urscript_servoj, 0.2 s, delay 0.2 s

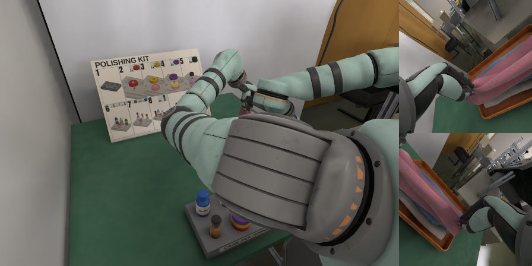R joints 109 0 -96 68 -139 123 -77, 453 98 121, 0 0 -100, 54 -84 0, 0, tips 13 35 103, 14 46 105, 4 44 104. L joints 59 40 -29 72 96 -84 0, 627 191 129, 1 0 -100, -64 77 -1, 0, tips 13 -31 104, 20 -41 105, 4 -42 104. Torso joints 242. Base. Camera -112 296 532, 81 8 -58, 9 -100 0
servoj([1.9022, 0.0019, -1.6705, 1.1860, -2.4227, 2.1493, -1.3454]) # right
rq_move(255) # right
set_thumb([0.013, 0.035, 0.103]) # right
set_index([0.014, 0.046, 0.105]) # right
set_middle([0.004, 0.044, 0.104]) # right
servoj([1.0362, 0.7061, -0.4983, 1.2580, 1.6685, -1.4726, -0.0082]) # left
rq_move(255) # left
set_thumb([0.013, -0.031, 0.104]) # left
set_index([0.020, -0.041, 0.105]) # left
set_middle([0.004, -0.042, 0.104]) # left
set_torso([0.242])
set_base([0.000, 0.000, 0.0000])

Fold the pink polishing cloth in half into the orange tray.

servoj([1.9049, -0.0595, -1.6712, 1.1309, -2.4143, 2.1513, -1.3415]) # right
set_thumb([0.015, 0.050, 0.097]) # right
set_index([0.016, 0.033, 0.100]) # right
set_middle([0.004, 0.040, 0.102]) # right
servoj([0.9920, 0.7479, -0.4813, 1.3059, 1.6930, -1.4783, -0.0137]) # left
set_thumb([0.015, -0.049, 0.096]) # left
set_index([0.016, -0.029, 0.099]) # left
set_middle([0.004, -0.038, 0.102]) # left
set_base([0.000, 0.000, -0.0005])
